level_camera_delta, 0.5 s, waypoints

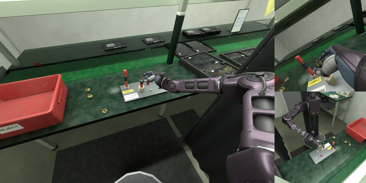R 26 403 492, -93 34 15, 16 0 99, 18, tips 13 18 104, 13 61 105, 5 36 61, -8 34 53, -18 33 48. Camera 1280, -1 72 69, 100 1 0

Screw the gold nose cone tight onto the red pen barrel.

R501500506500430500499t500501500i500499500m500501500r500500502l500499500
